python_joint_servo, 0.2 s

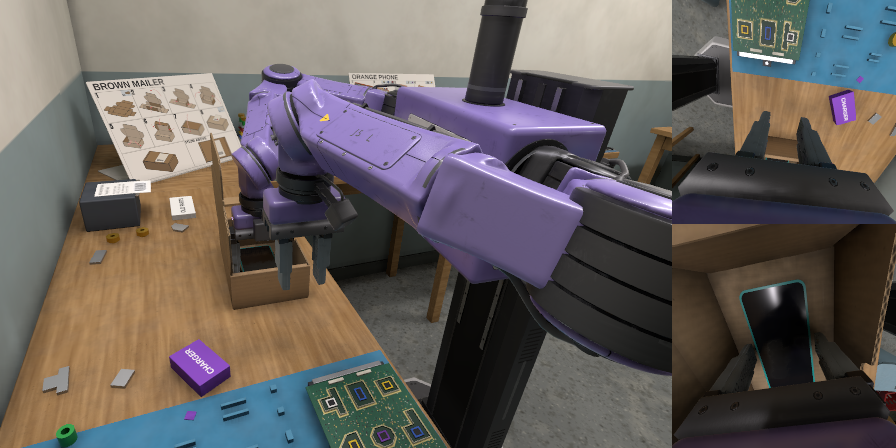R joints 100 40 71 119 -62 -90 11, 411 -103 15, 0 0 -100, -100 -4 0, 82. L joints 109 49 85 124 -39 -110 23, 386 128 141, 0 0 -100, 100 3 0, 39. Torso joints 656. Base. Camera 503 572 455, -31 -84 -45, -95 31 6
right.servo_j([1.752, 0.704, 1.244, 2.070, -1.087, -1.573, 0.198])
right.gripper.move(0.082)
left.servo_j([1.900, 0.850, 1.484, 2.172, -0.681, -1.922, 0.398])
left.gripper.move(0.039)
torso.move(0.656)
base.move(0.000, 0.000, 0.000)

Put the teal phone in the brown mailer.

right.servo_j([1.854, 0.727, 1.276, 2.087, -0.946, -1.646, 0.204])
left.servo_j([1.876, 0.828, 1.460, 2.105, -0.726, -1.900, 0.417])
left.gripper.move(0.045)
